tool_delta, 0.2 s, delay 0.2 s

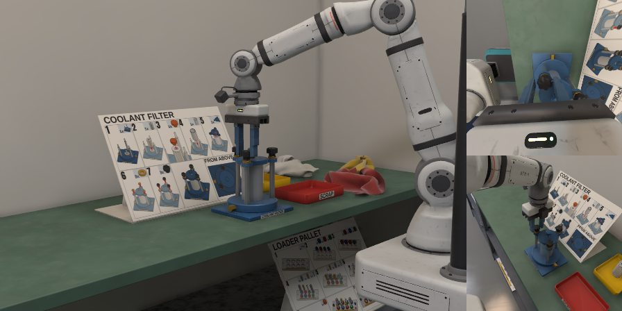R 32 228 1499, 0 100 -1, -75 1 66, 36. Camera 401, 0 16 99, 100 1 0

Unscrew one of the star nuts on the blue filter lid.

R500500501500500539500
